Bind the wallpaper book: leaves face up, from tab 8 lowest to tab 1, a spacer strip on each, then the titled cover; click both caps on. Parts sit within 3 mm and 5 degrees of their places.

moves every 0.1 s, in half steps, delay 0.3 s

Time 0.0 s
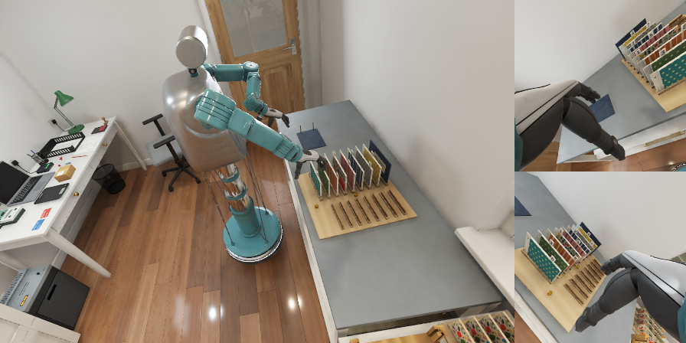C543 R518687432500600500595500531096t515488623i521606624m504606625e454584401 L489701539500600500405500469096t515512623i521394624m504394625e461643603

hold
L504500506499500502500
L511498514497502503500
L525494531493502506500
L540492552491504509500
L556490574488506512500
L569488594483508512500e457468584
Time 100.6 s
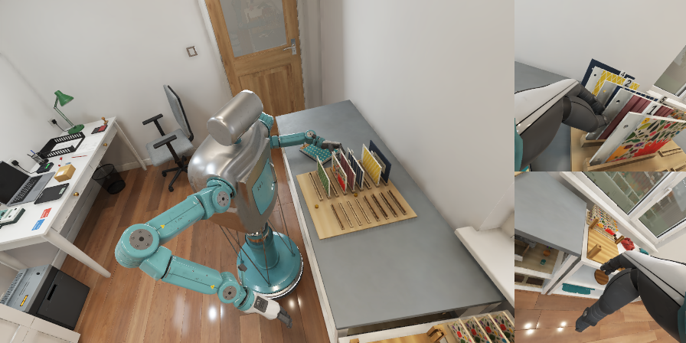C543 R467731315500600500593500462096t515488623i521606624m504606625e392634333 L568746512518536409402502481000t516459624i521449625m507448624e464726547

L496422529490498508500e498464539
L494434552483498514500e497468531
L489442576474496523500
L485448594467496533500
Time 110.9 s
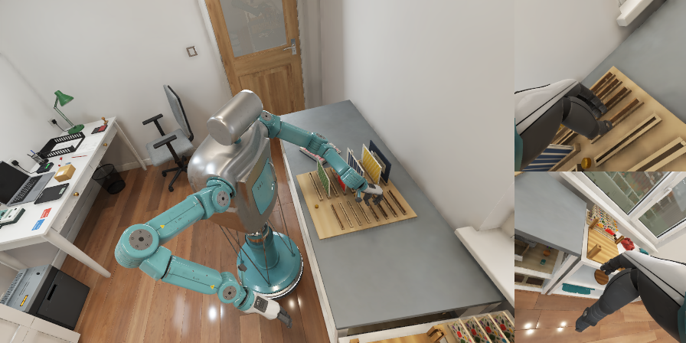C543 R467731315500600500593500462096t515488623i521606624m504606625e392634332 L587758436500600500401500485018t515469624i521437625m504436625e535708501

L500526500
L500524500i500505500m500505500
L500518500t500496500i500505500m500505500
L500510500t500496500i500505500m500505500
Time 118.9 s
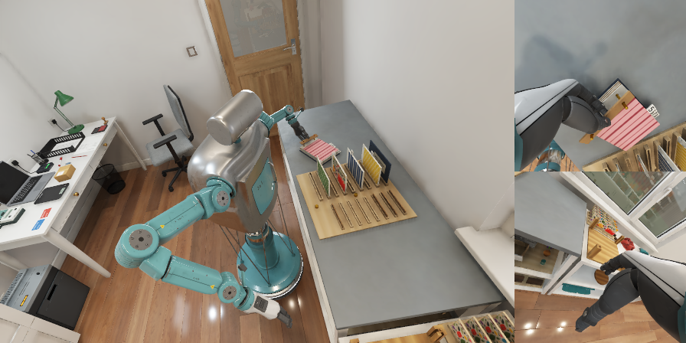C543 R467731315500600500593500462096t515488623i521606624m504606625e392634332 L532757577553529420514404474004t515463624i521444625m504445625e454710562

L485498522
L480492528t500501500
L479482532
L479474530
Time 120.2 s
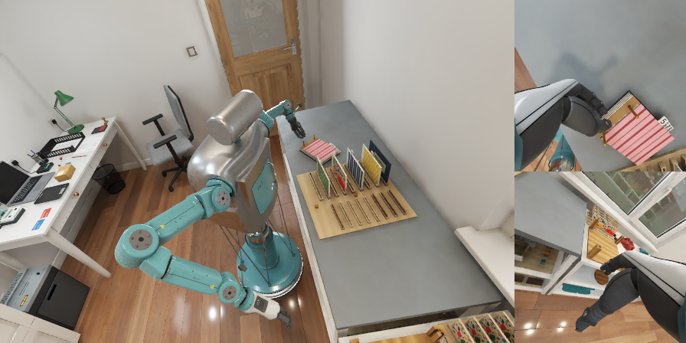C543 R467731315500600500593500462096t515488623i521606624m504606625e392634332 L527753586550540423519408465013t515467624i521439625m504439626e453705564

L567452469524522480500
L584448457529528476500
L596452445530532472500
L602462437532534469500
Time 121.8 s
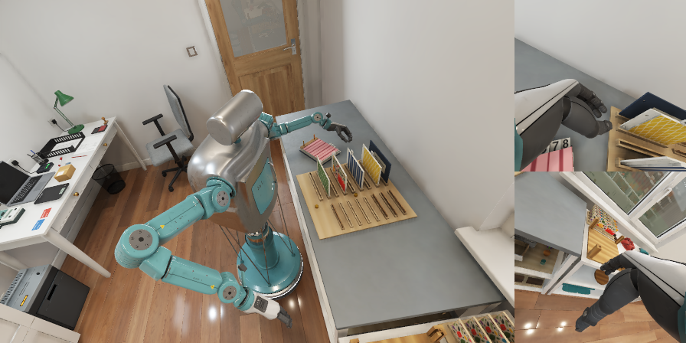C543 R467731315500600500593500462096t515488623i521606624m504606625e392634332 L588744539531542415414474456018t515469624i521437626m504437626e481720554

L534522456492522470500
L531520457492520474500
L522514462495514482500
L513508473498508490500
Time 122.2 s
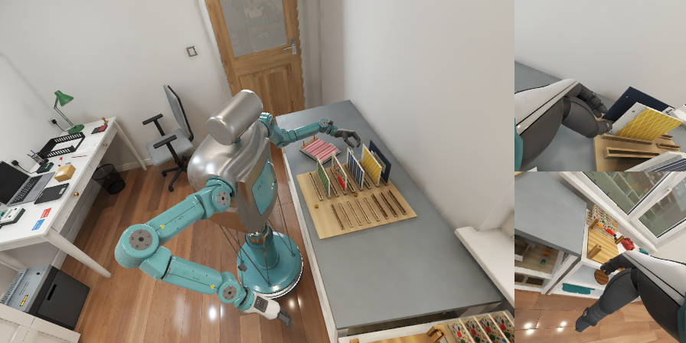C543 R467731315500600500593500462096t515488623i521606624m504606625e392634332 L595748530523530408404493474018t515469624i521437626m504437626e494725544

L504504486
L502502496
hold
hold
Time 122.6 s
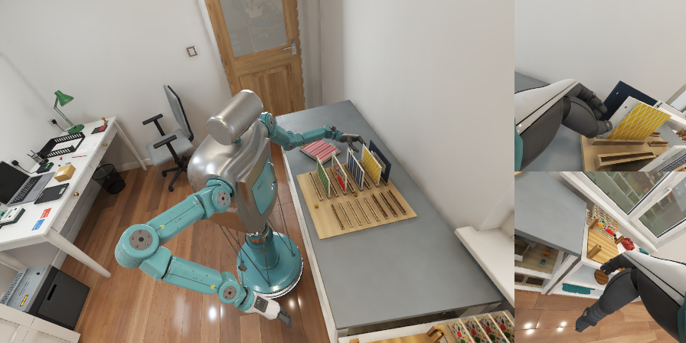C543 R467731315500600500593500462096t515488623i521606624m504606625e392634332 L598750523519526405402501481018t515469624i521437626m504437626e501726539

L500500500
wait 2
L501504487t500495500i500505500m500506500
L505508474
L506508468t500495500i500506500m500506500
L507508470t500495500i500506500m500506500
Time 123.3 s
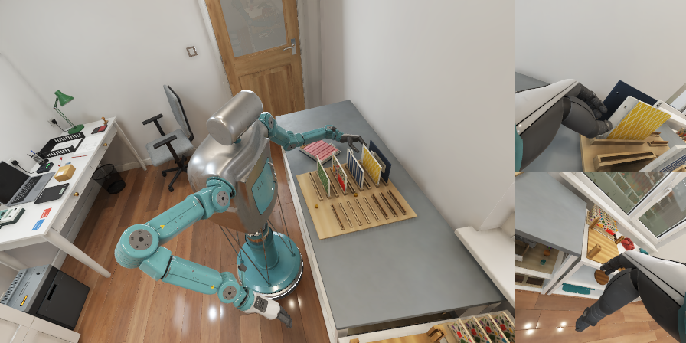C543 R467731315500600500593500462096t515488623i521606624m504606625e392634332 L599750523519526405402501481018t515469624i521437626m504437626e501726538

L503506479t500496500i500506500m500506500
L503502488t500496500i500506500m500506500
Lt500495500i500505499
Lt501486495i499510496m500505497
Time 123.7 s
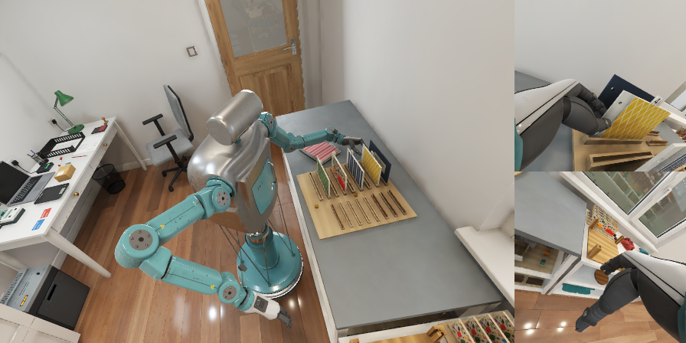C543 R467731315500600500593500462096t515488623i521606624m504606625e392634332 L600752517519526405402501481004t515463624i521444626m504444626e501728535

L499502497t504471486i499518490m501509494
Lt506460476i498525485m501514491
Lt506462477
Li499527485m500515492
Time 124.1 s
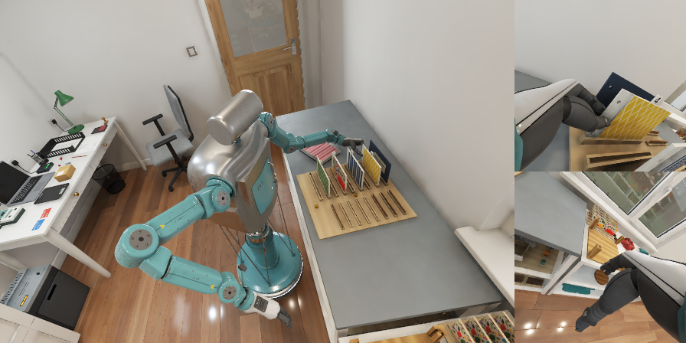C543 R467731315500600500593500462096t515488623i521606624m504606625e392634332 L600752516519526405402501481000t515461625i520448626m504447626e501728535

L500500500t505463478
hold
hold
L500488500
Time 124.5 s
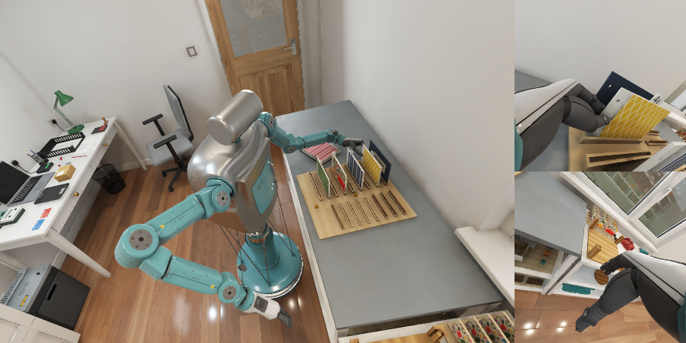C543 R467731315500600500593500462096t515488623i521606624m504606625e392634332 L600752516519526405402501481000t516459624i521448625m507447625e501728535

L500470500
L500444500
L499420502
L497412505497500501500
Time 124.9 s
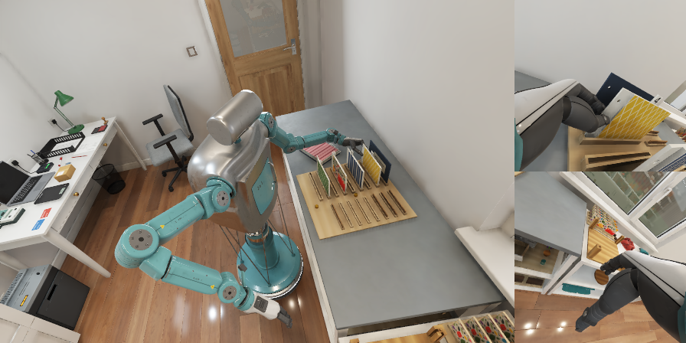C543 R467731315500600500593500462096t515488623i521606624m504606625e392634332 L600749516519526405402501481000t516459624i521448625m507448625e500728536

L492414512492500503500
L481426527486498507500
L468436545477498511500
L451444568467496518500
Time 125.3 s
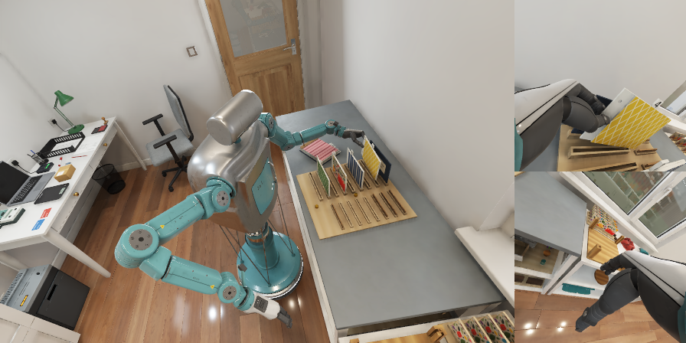C543 R467731315500600500593500462096t515488623i521606624m504606625e392634332 L599732517519525405402499480000t516459624i521448625m507448625e497726542

L439448584460494525500
L427460592458492534500
L419472595459492541500
L413488594465494548500
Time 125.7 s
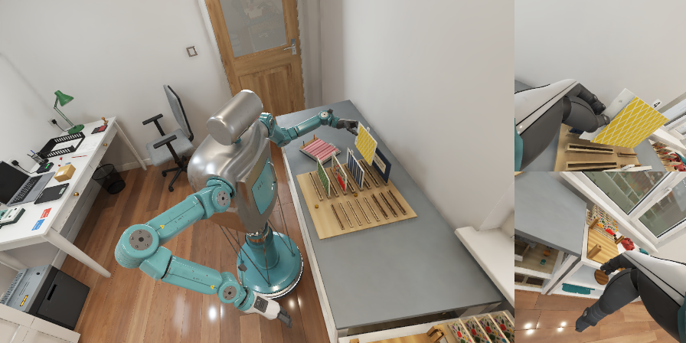C543 R467731315500600500593500462096t515488623i521606624m504606625e392634332 L590719530521507402404482478000t516459624i521448625m507448625e489723549

L409502588469496552500t506463478m498516491e432460548
L408514581477498555500
L408522576483500556500
L412526572487502558500i497526485m500513492
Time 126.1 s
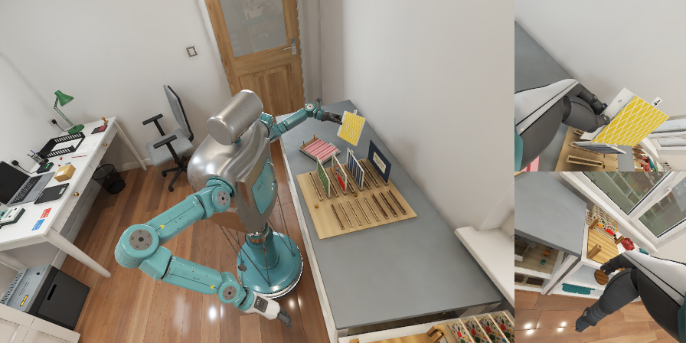C543 R467731315500600500593500462096t515488623i521606624m504606625e392634332 L572715550527490404417447482000t516459624i521448625m507448625e474717558

L414532568488502559500
L420544560492502560500
L425558553493502558500
L435570541495500553500
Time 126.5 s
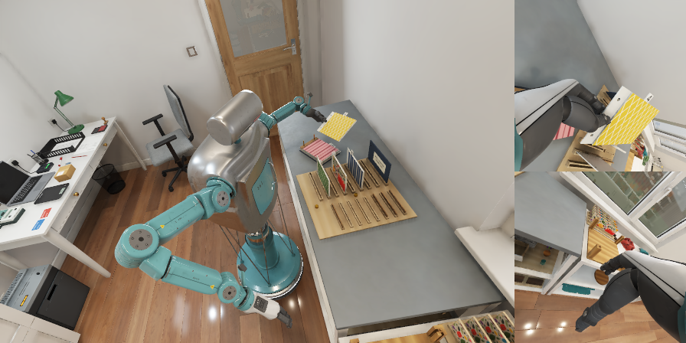C543 R467731315500600500593500462096t515488623i521606624m504606625e392634332 L554720565531492405446416489000t518460624i521448625m506449624e464706566

L445578529496500547500
L453576520497500540500
L462568516498498532500
L473558510498498523500
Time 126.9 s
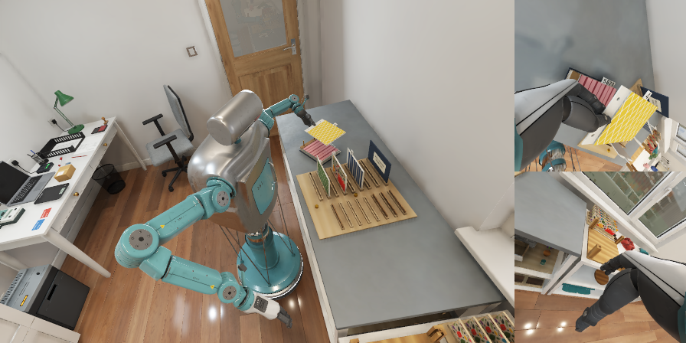C543 R467731315500600500593500462096t515488623i521606624m504606625e392634332 L540734573533500406482402493000t518460624i521448625m507450624e464699570

L481548507500500515500
L489536504500500509500t503462477m498512493
L495524502500500504500
L498512499
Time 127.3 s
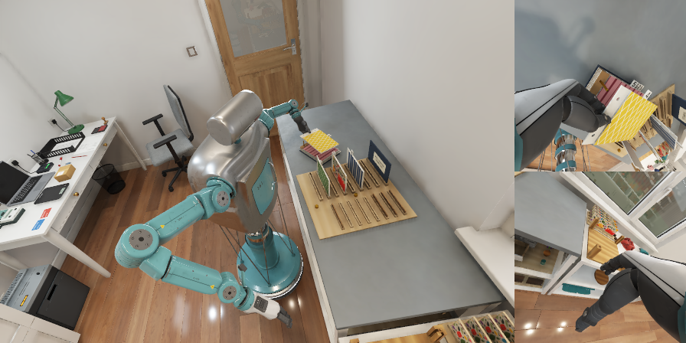C543 R467731315500600500593500462096t515488623i521606624m504606625e392634332 L534747576533505406500400495000t518460624i521448625m507450624e468700571

hold
Lm500511494
hold
hold
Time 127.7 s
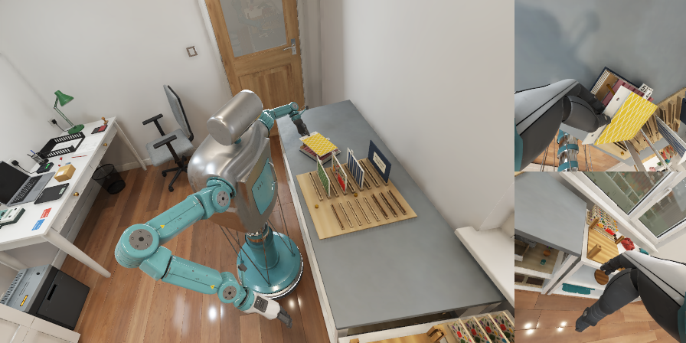C543 R467731315500600500593500462096t515488623i521606624m504606625e392634332 L533750576533506406502400495000t518460624i521448625m505450624e469700570

L500500500501500498500
L500502500504498495500t503462477m498512493
L500502500508496493500
L500502500510496492500e472498498
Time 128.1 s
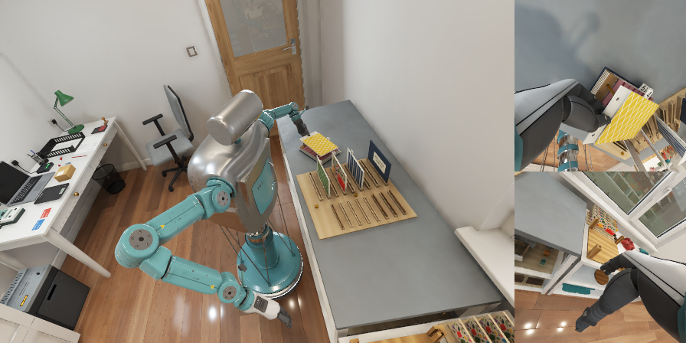C543 R467731315500600500593500462096t515488623i521606624m504606625e392634332 L533750576533506406502400495000t518460624i521448625m507449625e469700570

L500502500510496492500t503462477m502509495
L498502499509496491500
L500504500506498492500
L500506500
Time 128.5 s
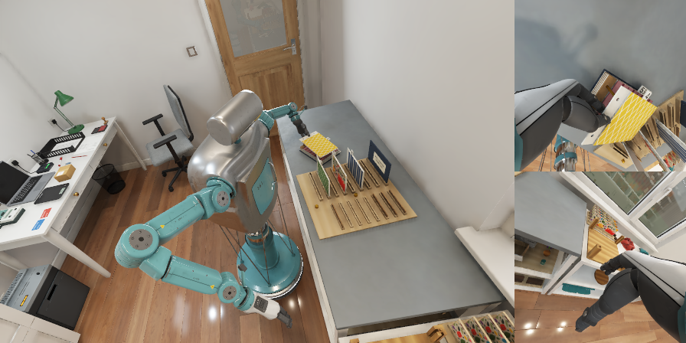C543 R467731315500600500593500462096t515488623i521606624m504606625e392634332 L533751576536510407497401488000t517460624i521448625m502450624e463700570

L500506500501500498500i497527485m500511494
L500508500
L500510500
L500510500m503508496
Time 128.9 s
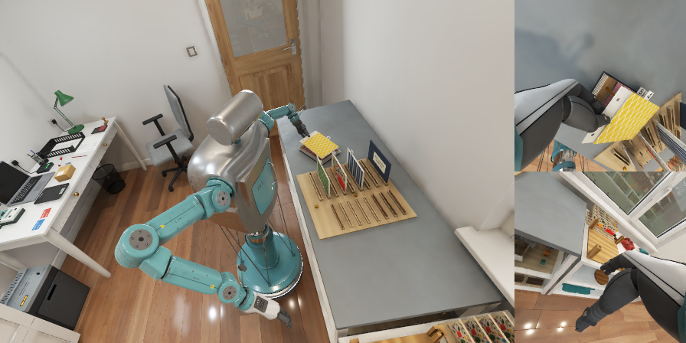C543 R467731315500600500593500462096t515488623i521606624m504606625e392634332 L533752576537512408493401484000t517459624i521448625m504449625e462701569

L500508500
hold
Lt502462478m502510495
hold
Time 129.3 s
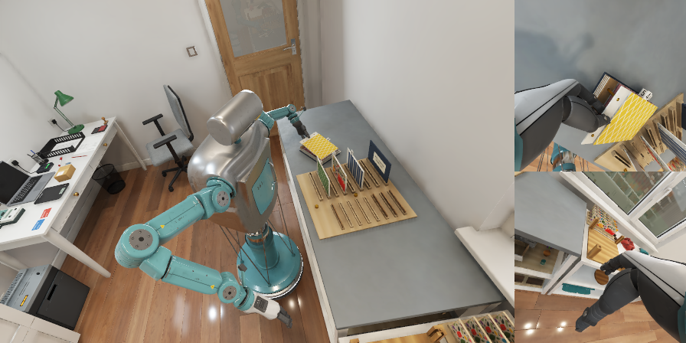C543 R467731315500600500593500462096t515488623i521606624m504606625e392634332 L533754576537512408493401484000t517459624i521448625m503449625e462702569

hold
L500502500502500501500t500479491i499514493m501505497
L500506500505500504500t501500500i500501500m501500500
L501506498516500512500t500501500i499499500m500499500
L501504498530500521500t500501500i499498500m500498500
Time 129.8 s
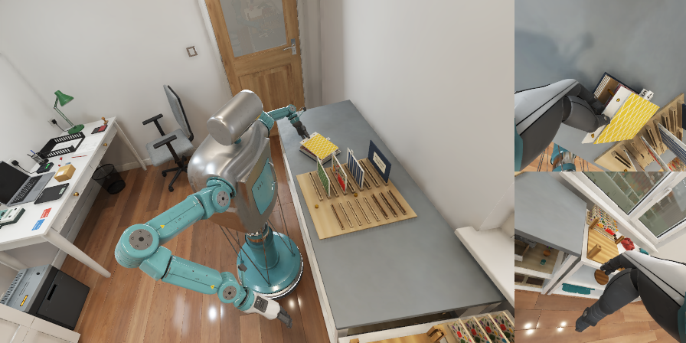C543 R467731315500600500593500462096t515488623i521606624m504606625e392634332 L533754576537512408493401484000t516459624i521448625m502449625e462702569

L502502496537500524500t500501500i499498500m500498500
L501502498536500523500t500502500i500497500m500497500
L497500505522500515500t499506500i500493500m500492500e494488504
L491498514m501491500
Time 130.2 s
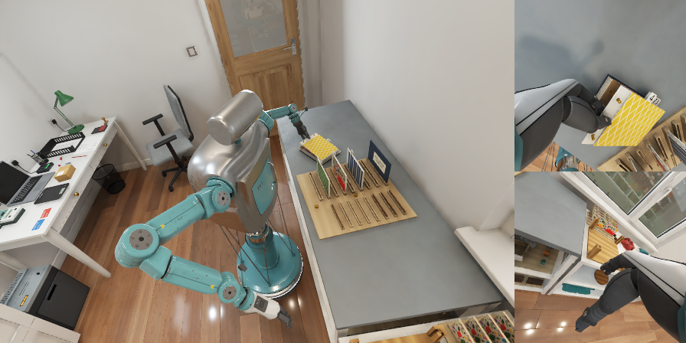C543 R467731315500600500593500462096t515488623i521606624m504606625e392634332 L533756576535530411504405469001t517462624i521445626m502447625e459697571

L485496522t499503500i500496500m501495500
L480492528m501499500
L479482530i500501500m501501500e495504497
L480474528e495510496
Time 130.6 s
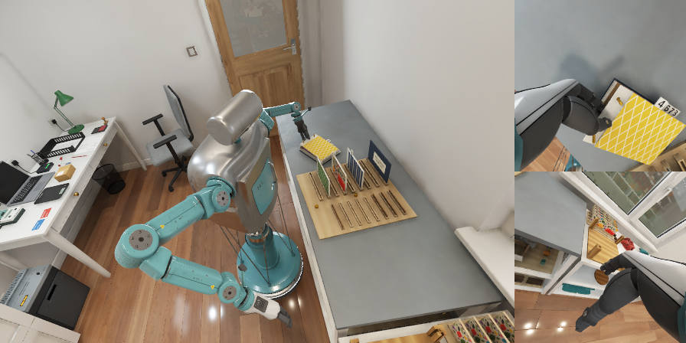C543 R467731315500600500593500462096t515488623i521606624m504606625e392634332 L532757578532544416512411457013t516467624i522439626m503439625e458695571

L487482518e497506497
Le501502498
hold
hold
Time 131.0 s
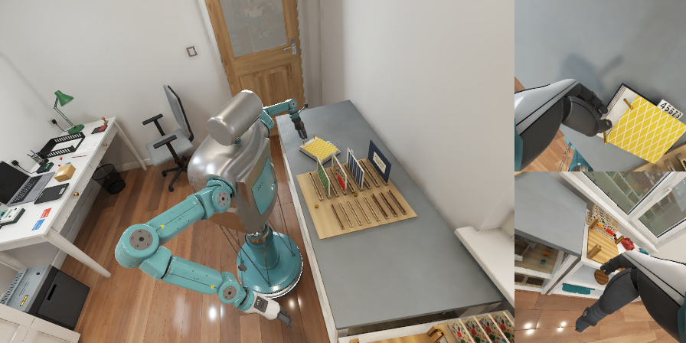C543 R467731315500600500593500462096t515488623i521606624m504606625e392634333 L528753584532544416512410457013t516467624i521439626m504439625e457696571

hold
L502492496502502496500t499503500i500497500m500497500
L502482490502504492500
L504466482502508486500m500498500
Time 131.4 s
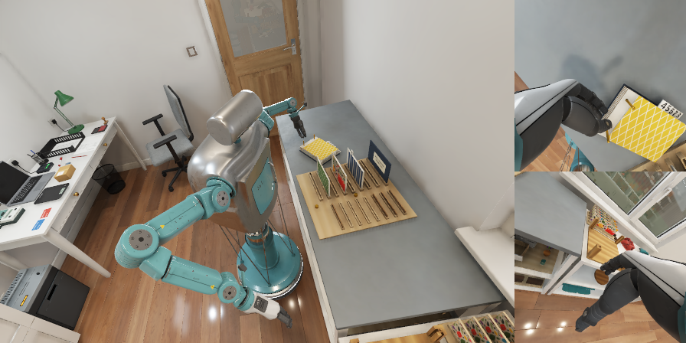C543 R467731315500600500593500462096t515488623i521606624m504606625e392634332 L528753584532544416512410457013t516467624i522439626m504439625e457696571

L508450473503512479500t500501500e476520485
L515434458506518472500e472526478
L522426442508522464500
L531422424508526459500
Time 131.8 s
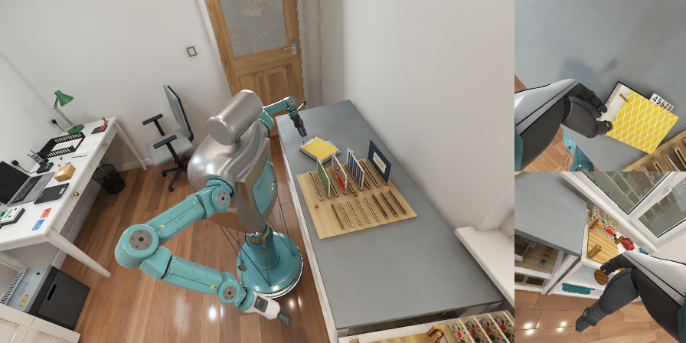C543 R467731315500600500593500462096t515488623i521606624m504606625e392634332 L529746581531543415501411455019t515470624i522436626m504437625e453698569

L539424410507526457500
L547434398509526458500
L552448392509526460500
L556464387510524465500
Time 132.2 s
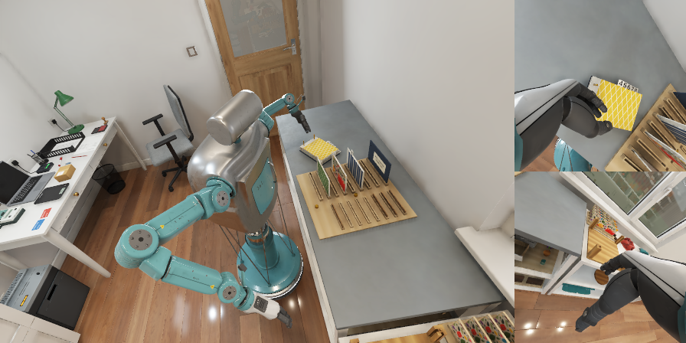C543 R467731315500600500593500462096t515488623i521606624m504606625e392634332 L535730565528540413468418452019t515470624i522436626m504437625e448703564

L560476384508524468500
L563484383509522471500
L564488384510520474500
L564490384513518477500
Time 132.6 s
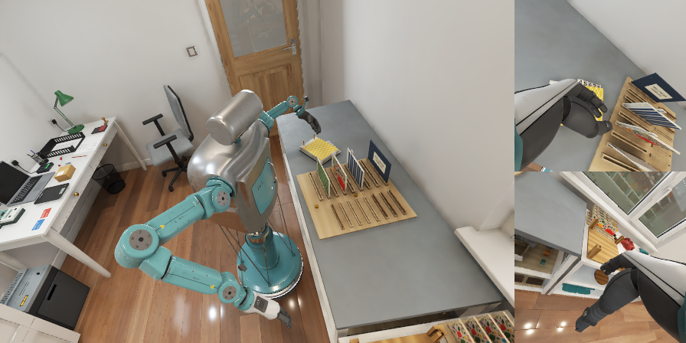C543 R467731315500600500593500462096t515488623i521606624m504606625e392634332 L546721542522541411440434455019t515470624i522436626m504437625e452709561

L564492384514518480500
L565492383516520481500
L565492383517520482500
L563496388519518482500
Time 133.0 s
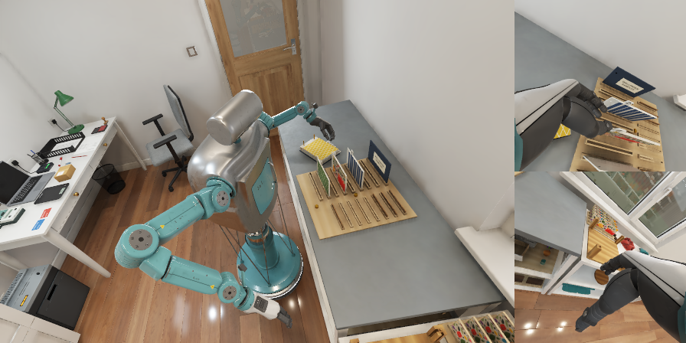C543 R467731315500600500593500462096t515488623i521606624m504606625e392634332 L560719517517545412424450459019t515470624i522436626m504437625e465712562

L558500394522516486500
L551502409521514488500
L546504424519512491500
L543510432520510494500
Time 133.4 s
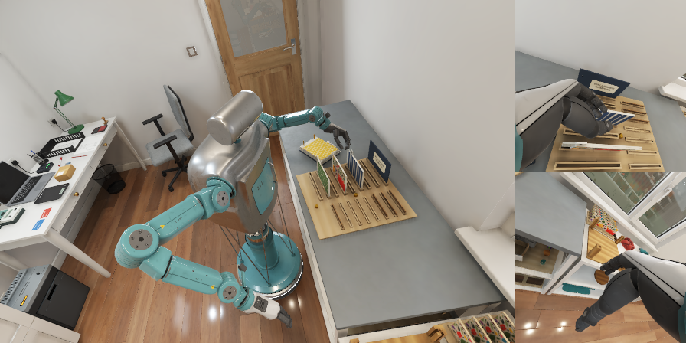C543 R467731315500600500593500462096t515488623i521606624m504606625e392634332 L572718493510555417413465466019t515470624i522436626m504437625e488708564

L540516433525510494500
L543524425531512495500
L548534414537514495500
L549548404544516496500
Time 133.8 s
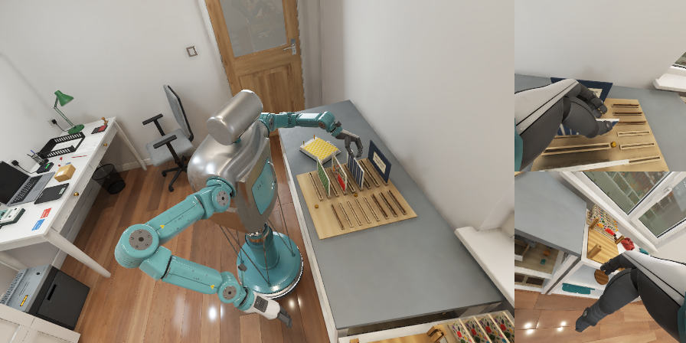C543 R467731315500600500593500462096t515488623i521606624m504606625e392634332 L581720478507567426408475469019t515470624i522436626m504437625e507704558

L546560400550516497500
L539572401554516496500
L534580408554516496500
L526584420552514497500
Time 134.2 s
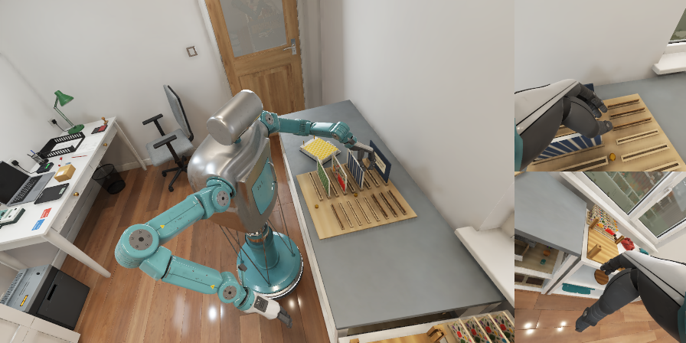C543 R467731315500600500593500462096t515488623i521606624m504606625e392634332 L590730459501586449404486474019t515470624i522436626m504437625e526709534

L521582430547512498500
L514572447538510498500
L509562460529508498500
L506548478519504498500
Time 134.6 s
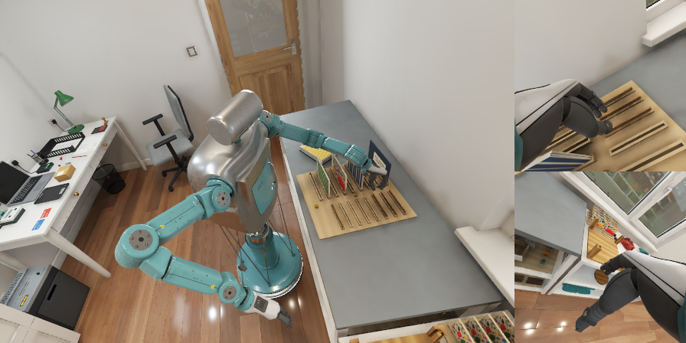C543 R467731315500600500593500462096t515488623i521606624m504606625e392634332 L596747443499599484402496482019t515470624i522436626m504437625e534709508

L503534488510502498500
L500518496
hold
hold
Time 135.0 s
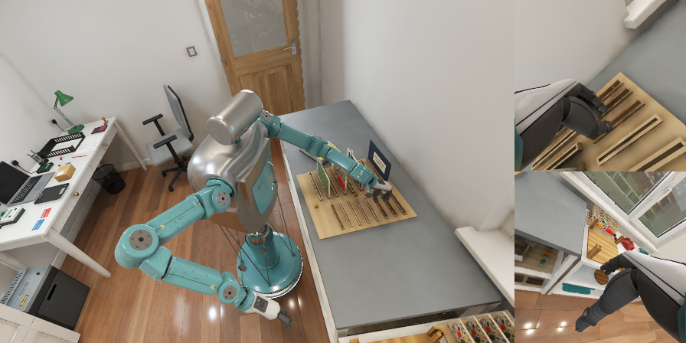C543 R467731315500600500593500462096t515488623i521606624m504606625e392634332 L598757437500600500401500486019t515470624i522436626m504437625e534709496

hold
L499512502t500497500i500505500m500503500
L499522502t500494500i500507500m500505500
L500526500i500507499m500505500
L500524500t500495500i500507499m500505500
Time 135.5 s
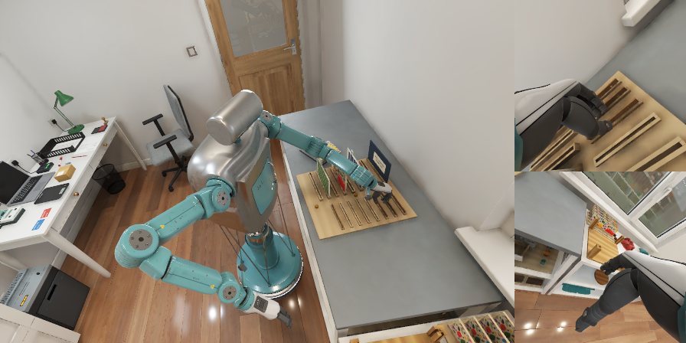C543 R467731315500600500593500462096t515488623i521606624m504606625e392634332 L598758437500600500401500486018t515470624i522436626m504437625e533709496

L500518500t500495500i500507500m500505500
L500510500t500495500m500505500
Lt500495500i499499499m500505500
Lt500498499i499505498m500501499
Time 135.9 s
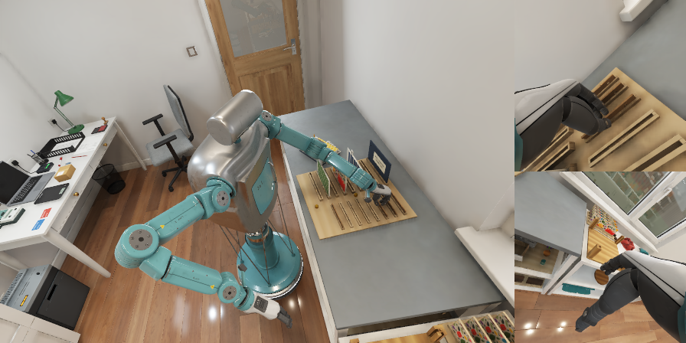C543 R467731315500600500593500462096t515488623i521606624m504606625e392634332 L598763437500600500401500486005t515464625i522444625m504443625e532711495

Lt501494498i499508498m500501499
Lt501492497i499510497m500502498
hold
hold
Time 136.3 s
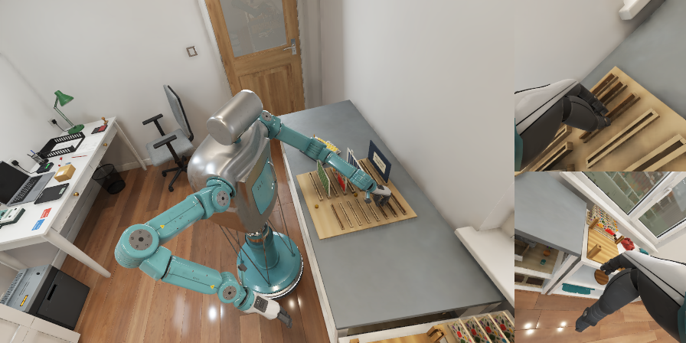C543 R467731315500600500593500462096t515488623i521606624m504606625e392634332 L598764437500600500401500486001t515462625i521445626m504445626e532711495

L500490500
L500474500
L497452501495498502500e513486519
L495438506488496501500
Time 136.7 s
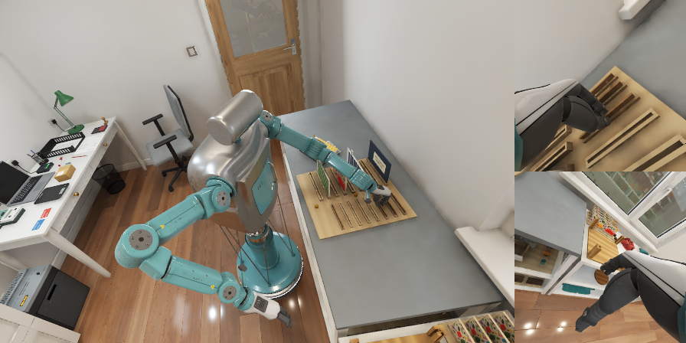C543 R467731315500600500593500462096t515488623i521606624m504606625e392634332 L598763437500600500401500486000t515461624i521446626m504445625e532711495

L490426513477494503500
L485416517464492506500
L480404524455490508500
L475398530448488507500
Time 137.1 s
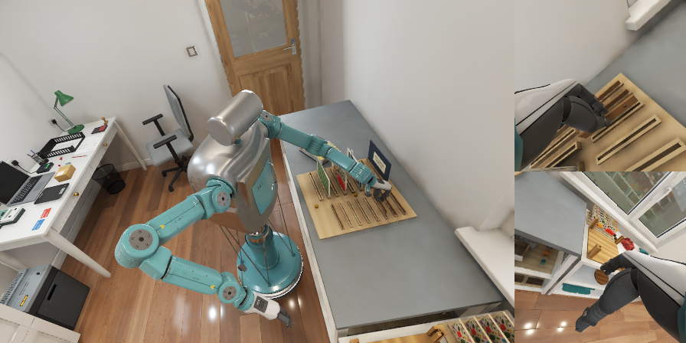C543 R467731315500600500593500462096t515488623i521606624m504606625e392634333 L597751438499600491401498483000t515461625i521447626m504445625e534709502

L472400538444486507500e482504582
L468408545443486509500
L462418558444484512500t501492497i500507498
L458432571443484513500
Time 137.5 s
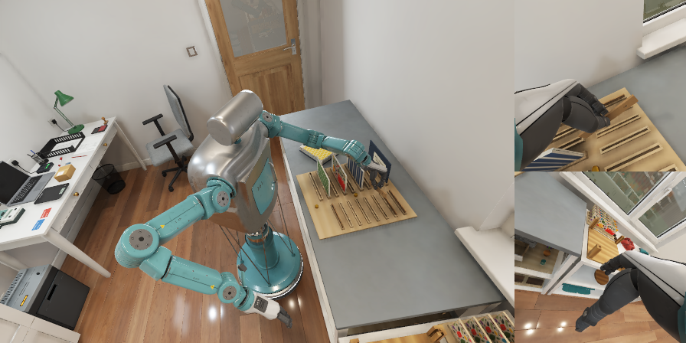C543 R467731315500600500593500462096t515488623i521606624m504606625e392634332 L591730443498590456403487478000t515461625i521447626m504445625e532710517

L454448586444482516500
L448462599446482517500
L443478608452482518500
L444492613459482518500e377514584
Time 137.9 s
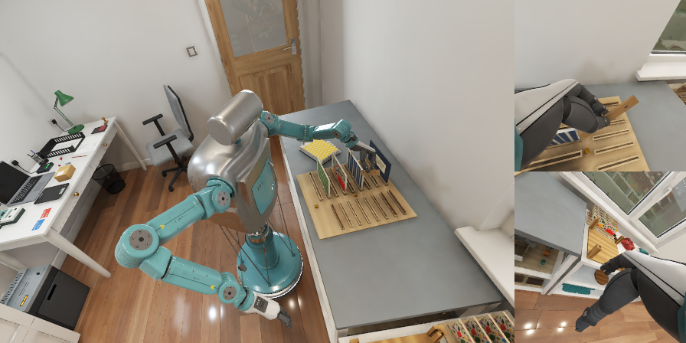C543 R467731315500600500593500462096t515488623i521606624m504606625e392634332 L583714456498565424408469475000t515461624i522448626m504445625e521713536

L444504617465482519500e368522558
L442512621468482521500e365526535
L442518625473482521500e369524517
L443522628477482520500
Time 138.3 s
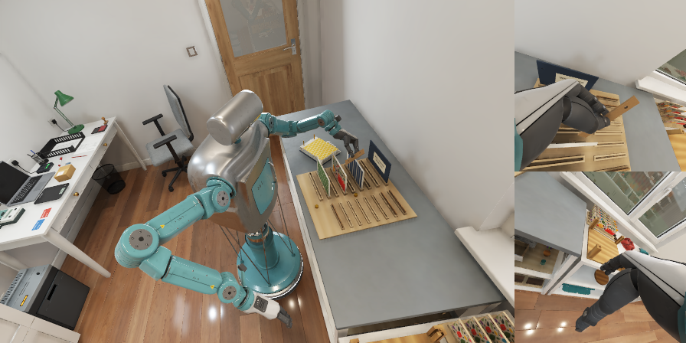C543 R467731315500600500593500462096t515488623i521606624m504606625e392634332 L571710478503539408416450476000t515462624i522448626m504445625e496716554

L443522628479482521500
L442522625480482524500
L441520627484482526500
L443518628486482526500
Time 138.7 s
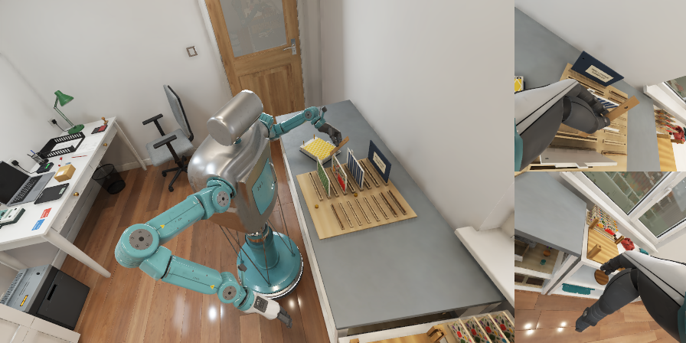C543 R467731315500600500593500462096t515488623i521606624m504606625e392634333 L559713504511523403428435476000t515461624i522448626m504445625e471720556

L443518628486480526500
L443520628487478529500
L444528626488476532500
L448536623489476534500
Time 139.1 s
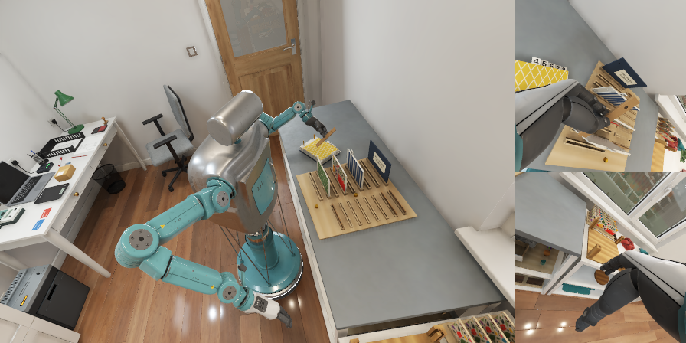C543 R467731315500600500593500462096t515488623i521606624m504606625e392634333 L547717530521515403444421476000t515461624i522448626m504445625e456717556

L454550618487472538500
L462562610487470538500
L471570592486470535500
L478572576488474532500
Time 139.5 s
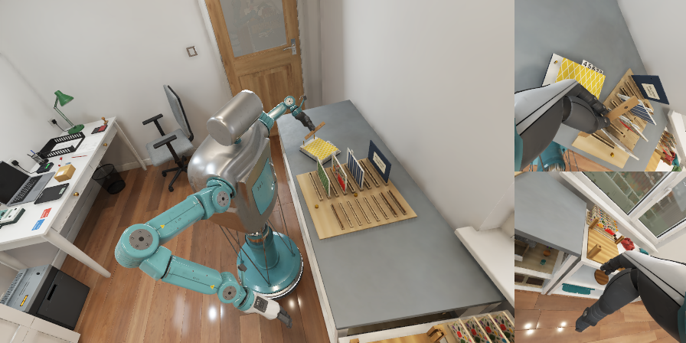C543 R467731315500600500593500462096t515488623i521606624m504606625e392634333 L537723555535513407469408476000t515461624i522448626m504445625e450711559

L484570559491476529500
L490564546494480523500
L493554534496484518500
L495544524496490514500
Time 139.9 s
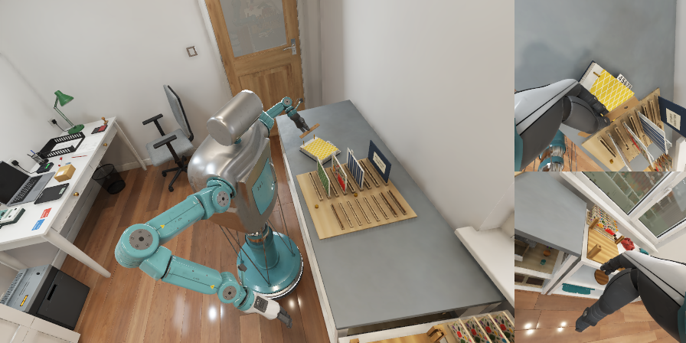C543 R467731315500600500593500462096t515488623i521606624m504606625e392634333 L533738572548514414496402482000t515461624i522448626m504445625e451708562

L496532514498494508500
L497522505500496504500
L499512502
hold
